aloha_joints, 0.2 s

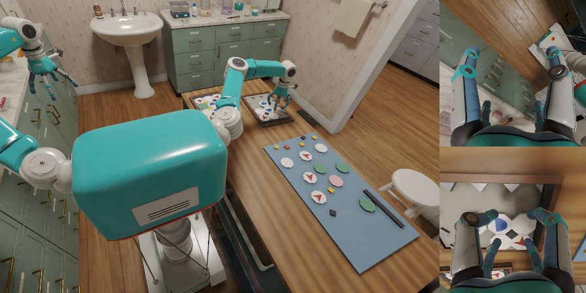R joints 94 46 115 74 79 83 -50, 305 -726 73, -1 0 -100, -66 76 1, 65, tips 0 -39 123, 39 0 123, 0 39 123, -39 0 123. L joints 119 66 -93 83 -61 97 -49, 499 283 273, 0 0 -100, 0 -100 0, 126, tips 0 73 123, 73 0 123, 0 -73 123, -73 0 123. Torso joints 340. Base. Camera -433 13 768, 60 -32 -74, -41 -91 6
[2.077, 1.152, -1.615, 1.450, -1.073, 1.698, -0.863, 1.00, 0.000, 0.073, 0.123, 0.073, 0.000, 0.123, 0.000, -0.073, 0.123, -0.073, 0.000, 0.123, 1.644, 0.799, 1.999, 1.290, 1.384, 1.456, -0.870, 0.52, 0.000, -0.039, 0.123, 0.039, 0.000, 0.123, 0.000, 0.039, 0.123, -0.039, 0.000, 0.123, 0.340, 0.000, 0.000, 0.000]

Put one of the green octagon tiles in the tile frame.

[2.077, 1.152, -1.614, 1.451, -1.073, 1.698, -0.863, 1.00, 0.000, 0.073, 0.123, 0.073, 0.000, 0.123, 0.000, -0.073, 0.123, -0.073, 0.000, 0.123, 1.644, 0.855, 1.992, 1.389, 1.381, 1.439, -1.035, 0.52, 0.000, -0.040, 0.123, 0.039, 0.000, 0.123, 0.000, 0.040, 0.123, -0.040, 0.000, 0.123, 0.340, 0.000, 0.000, 0.000]
